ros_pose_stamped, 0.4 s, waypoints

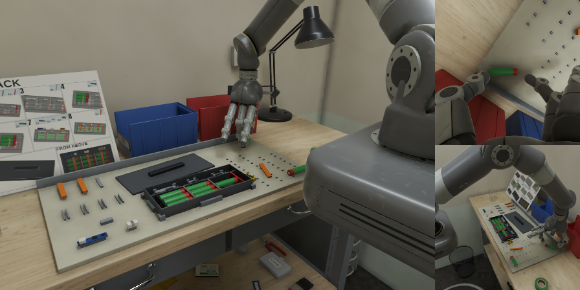R 631 -200 60, -3 3 -100, -48 88 4, 70, tips 0 -48 175, 30 121 160, 0 45 178, -30 125 157. Base. Camera -79 515 436, 71 -59 -39, -64 -77 1
pose: {position: {x: 0.6314, y: -0.1996, z: 0.0600}, orientation: {x: 0.246, y: -0.969, z: -0.020, w: 0.011}}
gripper: {position: 0.0697}
thumb: {thumb_x: 0.0000, thumb_y: -0.0477, thumb_z: 0.1755}
index: {index_x: 0.0303, index_y: 0.1213, index_z: 0.1601}
middle: {middle_x: 0.0000, middle_y: 0.0453, middle_z: 0.1779}
ring: {ring_x: -0.0303, ring_y: 0.1246, ring_z: 0.1569}
base: {forward: 0.0000, left: 0.0000, turn_left: 0.000}

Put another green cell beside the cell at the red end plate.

pose: {position: {x: 0.6355, y: -0.2054, z: 0.0587}, orientation: {x: 0.251, y: -0.968, z: -0.015, w: 0.007}}
gripper: {position: 0.0705}
thumb: {thumb_x: 0.0000, thumb_y: -0.0484, thumb_z: 0.1755}
index: {index_x: 0.0303, index_y: 0.1251, index_z: 0.1563}
middle: {middle_x: 0.0000, middle_y: 0.0457, middle_z: 0.1780}
ring: {ring_x: -0.0303, ring_y: 0.1249, ring_z: 0.1570}
base: {forward: 0.0002, left: 0.0000, turn_left: 0.000}
